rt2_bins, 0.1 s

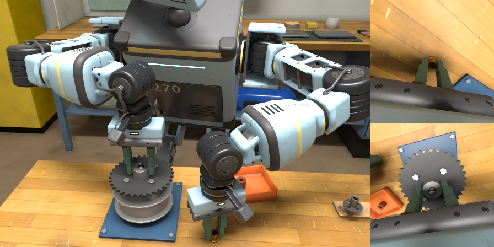R 498 -1 907, 0 0 -100, 16 -99 0, 38. L 545 177 797, -1 -1 -100, 50 -86 0, 18. Base. Camera 1024 226 1344, -85 -20 -49, -23 97 0

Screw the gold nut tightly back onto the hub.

0 128 128 128 128 128 128 112 128 128 128 128 128 128 254 128 128 128
